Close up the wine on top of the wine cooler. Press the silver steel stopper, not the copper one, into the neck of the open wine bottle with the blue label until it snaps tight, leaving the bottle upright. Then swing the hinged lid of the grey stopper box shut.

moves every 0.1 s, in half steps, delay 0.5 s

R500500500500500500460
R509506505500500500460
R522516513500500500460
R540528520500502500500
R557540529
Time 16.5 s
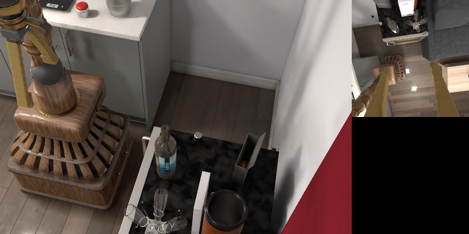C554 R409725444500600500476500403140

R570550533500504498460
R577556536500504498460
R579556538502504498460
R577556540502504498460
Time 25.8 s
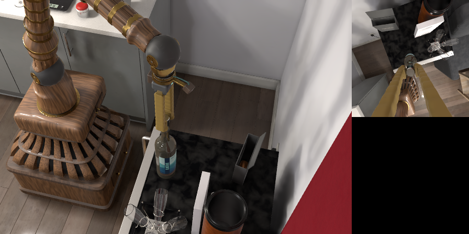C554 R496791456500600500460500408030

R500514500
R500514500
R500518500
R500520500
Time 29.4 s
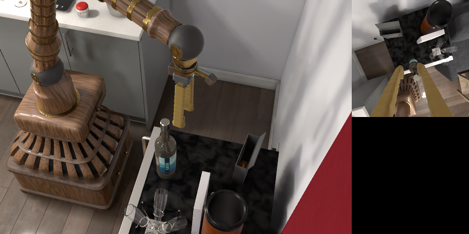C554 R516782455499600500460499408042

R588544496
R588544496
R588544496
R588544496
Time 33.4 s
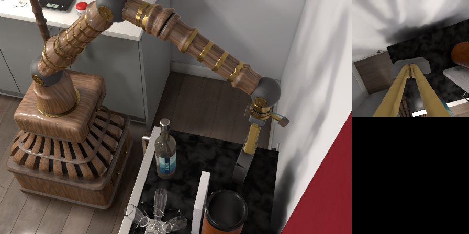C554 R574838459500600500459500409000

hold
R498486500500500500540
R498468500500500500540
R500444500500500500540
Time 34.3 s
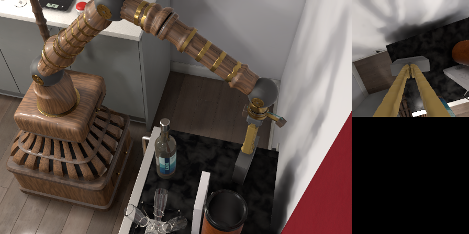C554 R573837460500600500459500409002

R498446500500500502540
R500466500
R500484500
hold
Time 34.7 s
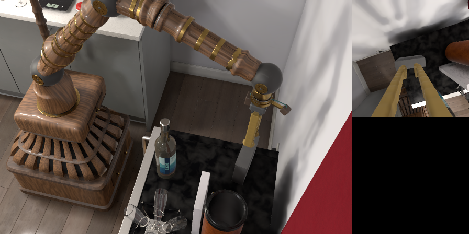C554 R573817460500600500459500409035

R500500500
hold
hold
hold
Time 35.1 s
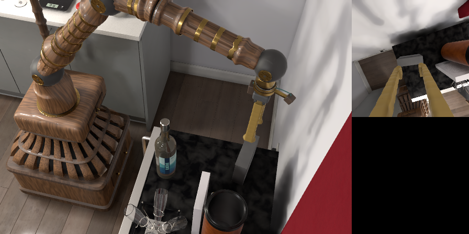C554 R573807460500600499459499409071

hold
hold
hold
hold
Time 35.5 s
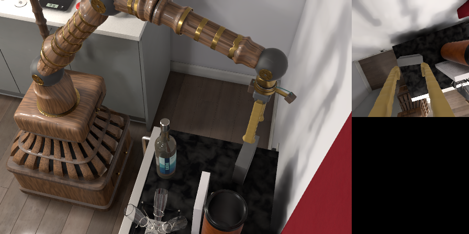C554 R573807460500600500459499409080

hold
hold
hold
hold
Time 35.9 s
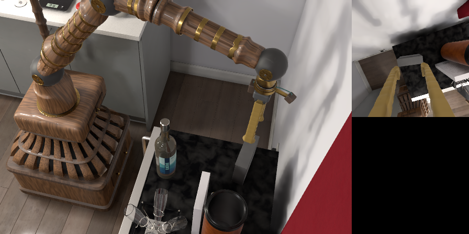C554 R573807460500600500459499409080

hold
hold
hold
hold
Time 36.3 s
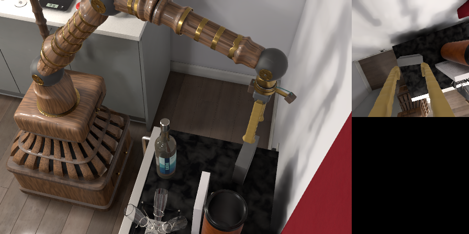C554 R573807460500600500459499409080

done
